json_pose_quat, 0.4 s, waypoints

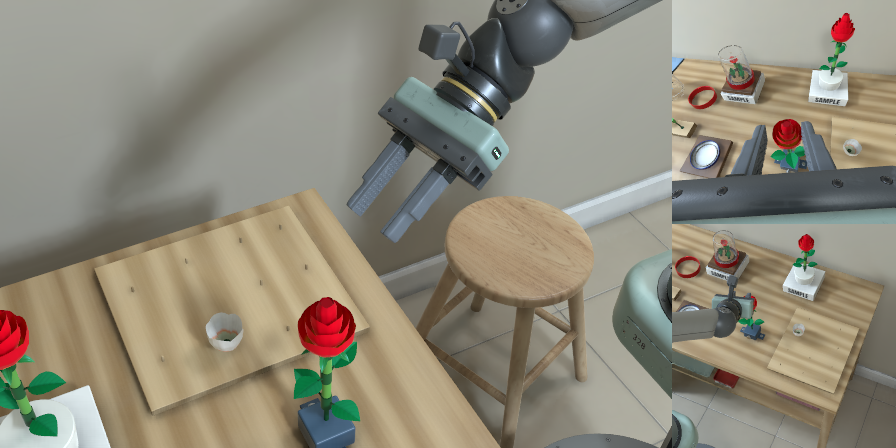R 472 -99 309, 79 21 -58, 26 -96 0, 36. Base. Camera 759 399 849, -32 -65 -69, -90 43 1
{"arm": {"position": [0.472, -0.099, 0.309], "rotation": [0.060, -0.880, -0.119, -0.455], "gripper": 0.036}, "base": [0.000, 0.000, 0.000]}

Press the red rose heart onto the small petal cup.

{"arm": {"position": [0.459, -0.104, 0.321], "rotation": [0.056, -0.898, -0.121, -0.419]}, "base": [0.000, 0.001, 0.000]}
